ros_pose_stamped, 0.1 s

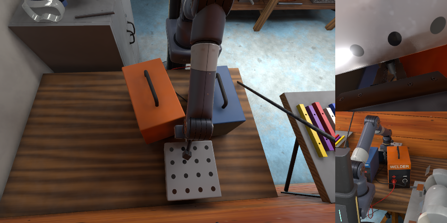R 586 -93 98, -20 0 -98, -4 -100 1, 20. Base. Camera 752 -207 732, -40 7 -91, 11 99 3
pose: {position: {x: 0.5862, y: -0.0930, z: 0.0980}, orientation: {x: 0.995, y: -0.022, z: -0.099, w: 0.001}}
gripper: {position: 0.0204}
base: {forward: 0.0000, left: 0.0000, turn_left: 0.000}

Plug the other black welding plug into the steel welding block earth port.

pose: {position: {x: 0.5867, y: -0.0932, z: 0.0851}, orientation: {x: 0.995, y: -0.022, z: -0.097, w: 0.001}}
gripper: {position: 0.0004}
